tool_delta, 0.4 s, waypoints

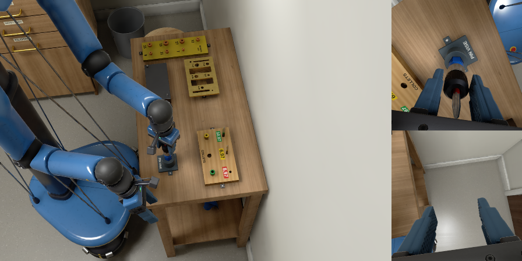R -156 1224 430, 43 88 -18, 10 -24 -96, 60. L -126 1267 669, 0 100 0, -85 0 52, 39. Base. Camera 1398, -2 87 50, 100 2 0

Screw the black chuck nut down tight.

R500500500 L499500501500500453461 B500500500
